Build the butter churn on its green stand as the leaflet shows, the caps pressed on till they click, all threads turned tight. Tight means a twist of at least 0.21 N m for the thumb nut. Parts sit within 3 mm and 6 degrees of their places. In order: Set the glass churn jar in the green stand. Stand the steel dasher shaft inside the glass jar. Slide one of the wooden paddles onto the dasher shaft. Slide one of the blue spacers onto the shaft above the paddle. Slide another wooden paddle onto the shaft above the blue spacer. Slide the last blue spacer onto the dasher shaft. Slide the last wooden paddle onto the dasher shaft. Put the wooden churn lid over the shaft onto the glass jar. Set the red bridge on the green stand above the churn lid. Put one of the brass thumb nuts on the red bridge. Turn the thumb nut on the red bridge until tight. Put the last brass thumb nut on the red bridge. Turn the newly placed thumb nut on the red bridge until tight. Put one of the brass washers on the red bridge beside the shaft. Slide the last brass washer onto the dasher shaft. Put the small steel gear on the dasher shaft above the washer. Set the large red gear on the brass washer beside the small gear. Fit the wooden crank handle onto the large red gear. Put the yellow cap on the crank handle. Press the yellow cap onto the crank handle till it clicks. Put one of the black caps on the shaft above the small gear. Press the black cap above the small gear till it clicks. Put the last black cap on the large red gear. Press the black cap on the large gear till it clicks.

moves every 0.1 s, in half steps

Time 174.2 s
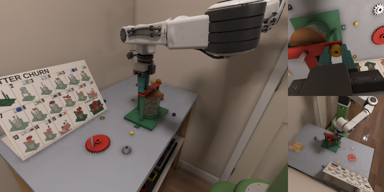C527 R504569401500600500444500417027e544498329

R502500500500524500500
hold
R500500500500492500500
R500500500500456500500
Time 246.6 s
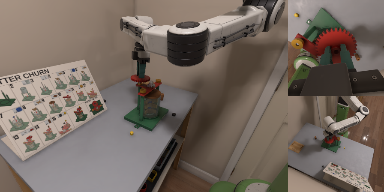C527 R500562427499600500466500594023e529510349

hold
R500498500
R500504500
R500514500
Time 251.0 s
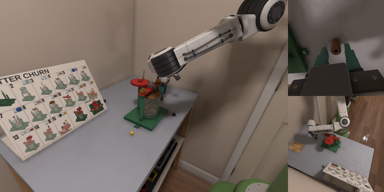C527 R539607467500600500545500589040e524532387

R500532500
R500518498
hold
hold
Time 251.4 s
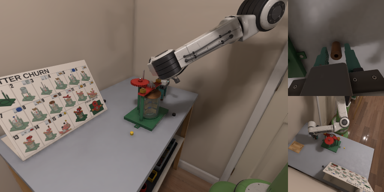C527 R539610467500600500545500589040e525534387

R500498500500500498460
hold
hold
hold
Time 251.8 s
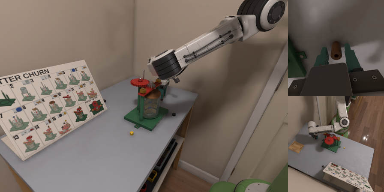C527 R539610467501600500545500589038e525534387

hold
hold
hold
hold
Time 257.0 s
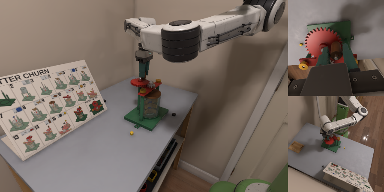C527 R505563434500600500545500589033e526509354

hold
hold
hold
R500480500
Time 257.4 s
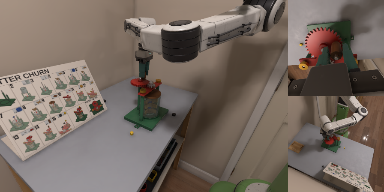C527 R505563434500600500545500589033e526509354

R500458498
R497442483
R491438462e508460471
R485462432e529474442
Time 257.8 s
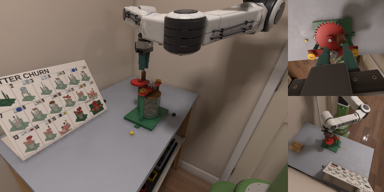C527 R503551428500600500545500589033e526503351

R481496407e548494428
R479522396e559510426
R479536398e562516430
R478540400e560516440
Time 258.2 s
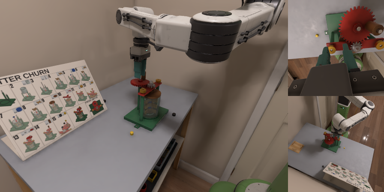C527 R500555409500600500545500589033e538504336

R480542401e559516448
R481552407e555520458
R483564417e549526469
R488580437e540536481
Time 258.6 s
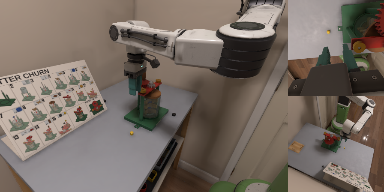C527 R495568387500600500545500589033e550508327

R491594453e532544492
R494604468e524548501
R494606477e519550508
R497602485e514548513
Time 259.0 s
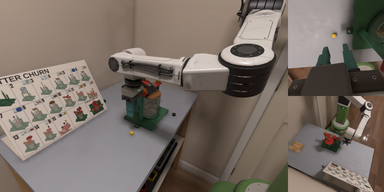C527 R494591381500600500545500589033e555518327

R498594489e511544514
R499572494e508534514
R501548496e504524509
R500524498e503512505
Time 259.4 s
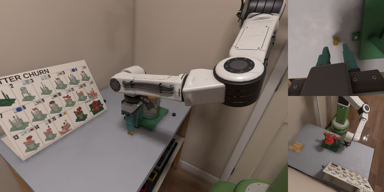C527 R494605380500600500545500589033e557526330

Re502504500
hold
hold
R500510500
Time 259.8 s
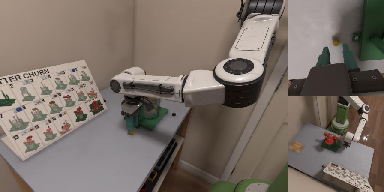C527 R494605379500600500545500589033e557526330

R500522500
R502534500
R502538500
R500534500
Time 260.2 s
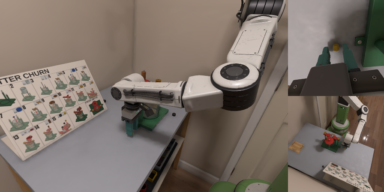C527 R494612379500600500545500589033e557530331

R500526500
hold
hold
hold
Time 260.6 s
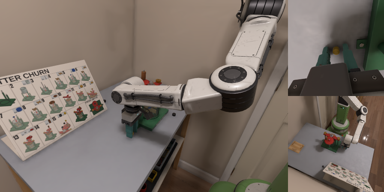C527 R494615379500600500545500589033e557532333

R500500500500500500467
hold
hold
hold
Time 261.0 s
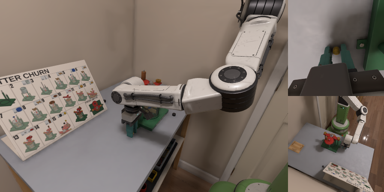C527 R494615379500600500545500589020e557532333

hold
hold
hold
hold
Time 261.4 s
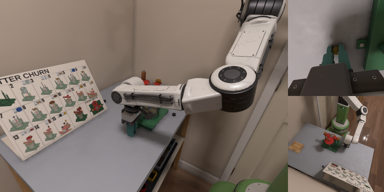C527 R494615379500600500545500589015e557532333

hold
hold
R500480502
R500458502
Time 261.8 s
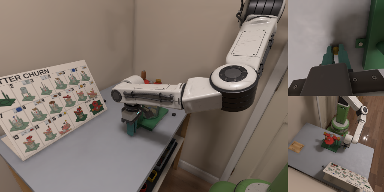C527 R494612380500600500545500589015e557531332

R500432502e496464481
R499412506500498500500e492454478
R498398510e487450481
R497396516500498500500e484452487
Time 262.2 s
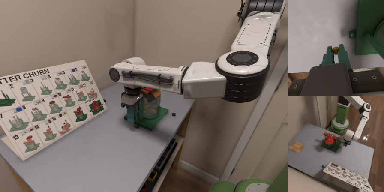C527 R493593381500600500544500590015e556522328

R494396523500496500500e477452494
R492398531500494498500e469452500
R492402543500492498500
R493410556500490500500
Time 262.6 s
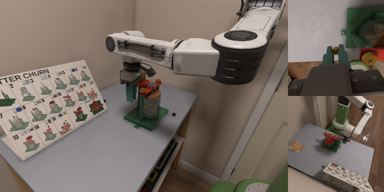C527 R492574387500600500541500591015e549512328

R494428572500488500500
R498442587500484500500
R504448594500482500500e441478552
R515450594500484500500e445478553
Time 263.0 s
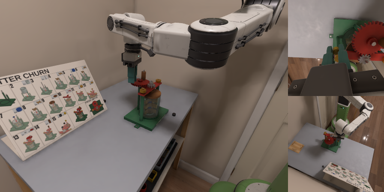C527 R492559407500600500529500596015e538507337

R525452594502484500500e451482552
R531456592502484500500e455484555
R538464587500484500500
R542472577500484500500e462476552
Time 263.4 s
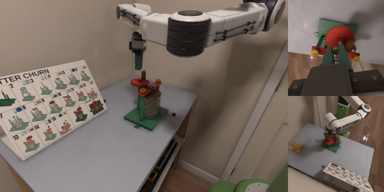C527 R499550427500600500517500599015e528504348

R537484560500488500500e471468535
R527494538500492500500e484480521
R515498519e494496509
R505500507502498498500e500502502
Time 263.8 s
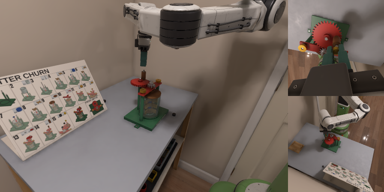C527 R503549434500600500512500599015e523499354

Re500500498
R500500498
hold
hold
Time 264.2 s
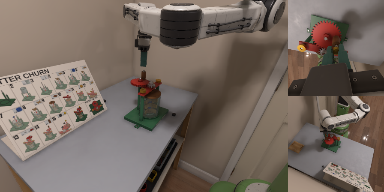C527 R504549434500600501512499599015e524499354

R500500500
R500502500
R502506500
R504510501
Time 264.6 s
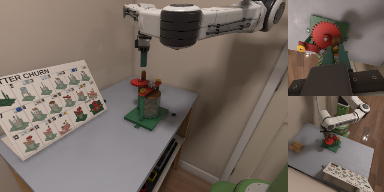C527 R504550434500600501512499599015e524500354

R504512499
R504510499
R504510499498500500500
R502510500
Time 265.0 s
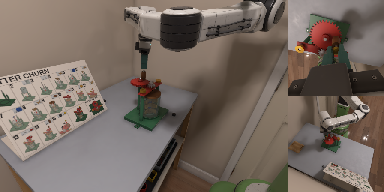C527 R505553434500600500512500599015e524501354

R502510500
R502510500
R500512498
R500510500
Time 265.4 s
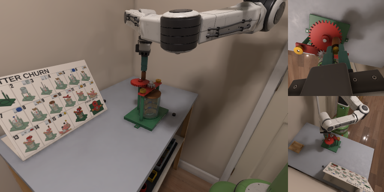C527 R505555434500600500512500599015e524502354

R500504500
hold
hold
R502500500
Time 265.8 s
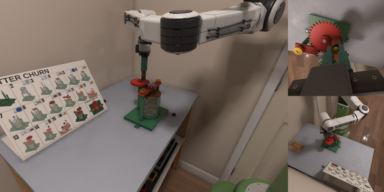C527 R505555434500600500512500599015e524503354

R502502498500500500510
R502502498500500500507
hold
hold
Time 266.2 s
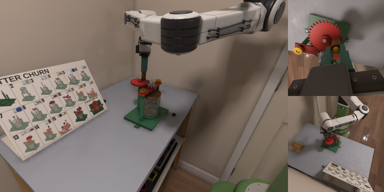C527 R505556433500600500512500599024e524503354

hold
hold
R500498500
R500490500
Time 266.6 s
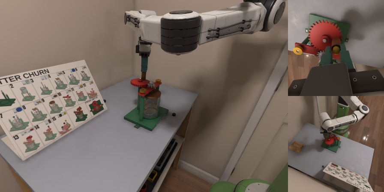C527 R505555433500600500512500599022e524503354

R500482500
R500480500
R500484500
R500490500
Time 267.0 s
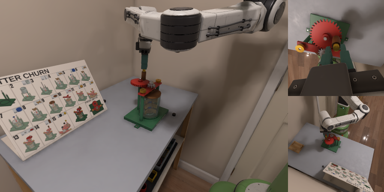C527 R505552433500600500512500599022e524501354

hold
hold
R502500500500500500478
hold
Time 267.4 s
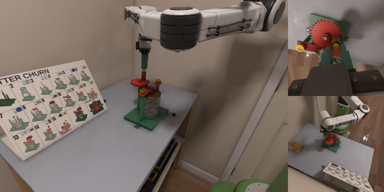C527 R505552433500600500512500599022e524501354

hold
hold
hold
hold
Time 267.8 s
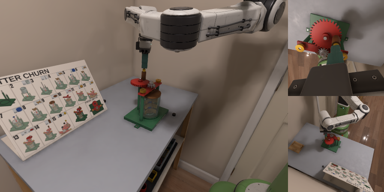C527 R505552433500600500512500599000e524501354

hold
R500504500
R500510500
R500512500
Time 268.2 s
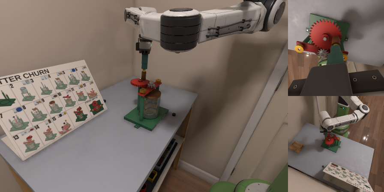C527 R505553434500600500512500599000e524502354

R500512500
R498518498
R498522498
hold
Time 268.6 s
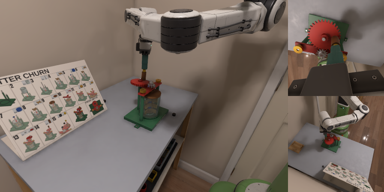C527 R505553434500600501512499599000e524503354

hold
hold
R499502496e499490496
R494484497498498502534e496482499
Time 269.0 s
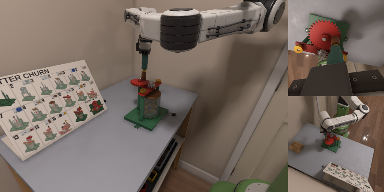C527 R505553434500600500512500599000e524502354

R478472510499490504500e489480514
R460470527499482506500e479476533
R443488540498474508500
R430506546500468512500
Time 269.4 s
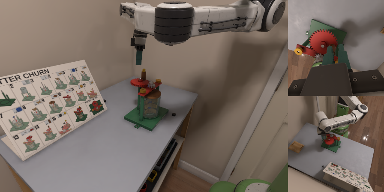C527 R495549440496600499497501600018e520498360

R426520545499464514500
R427532541499466514500
R426552535497470514500e484510554
R428568527495472515500
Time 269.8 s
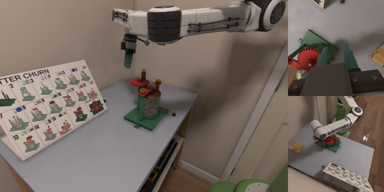C527 R479558448487599495473501596034e516500372

R429578521495472517500
R432582517495474517500
R434582516495476515500
R436582516495476515500e499530561
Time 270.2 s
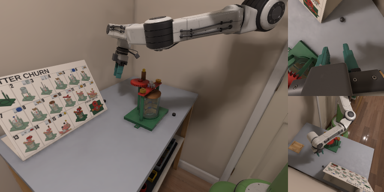C527 R465575452478597487455501589034e514506384

R439580511495476515500e500528563
R442576505495480513500e503528560
R449574498497488507500
R454570493499496504500
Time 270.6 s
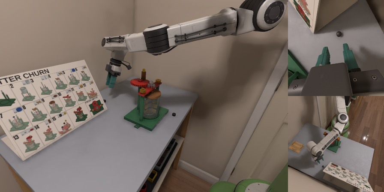C527 R454589453474595481444501583034e515512397

R457568490
R459564488
R470552488
R480538490
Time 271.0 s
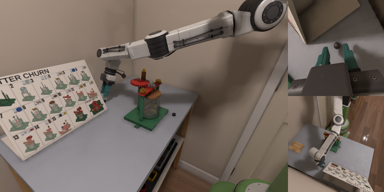C527 R446603450473595481444500583034e517518406

R489518496
R496506499
hold
hold
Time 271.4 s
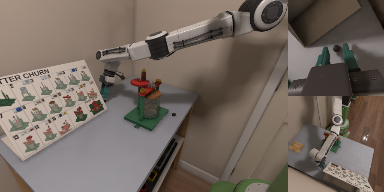C527 R445605450473595482444500583034e518519408

R502510500
R502520498
R504530499
R502534498
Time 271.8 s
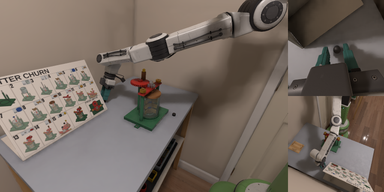C527 R445610449473595482444500583034e519521410

R502530500
R500522502
R500512500
hold
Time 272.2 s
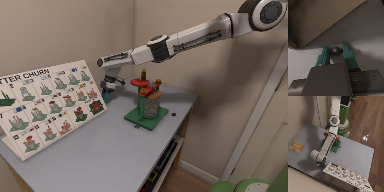C527 R445614450473595482444500583034e520524414

hold
R500498498500500500466
hold
hold
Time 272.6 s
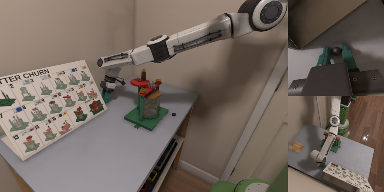C527 R445614449473595482444500583026e520524413

hold
hold
hold
hold
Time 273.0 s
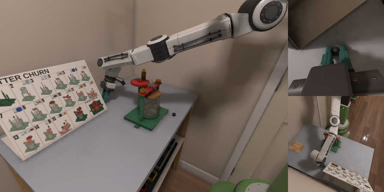C527 R445614449473595482444500583019e520524413

hold
R500482500
R502462498
R510438488500502500500e480470433
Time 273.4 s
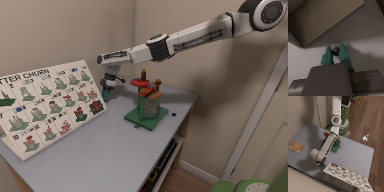C527 R446609449473594482444500583019e519522410

R523424476500504500500
R533414466500504498500
R540412463500504498500
R542412461498504498500e496458414
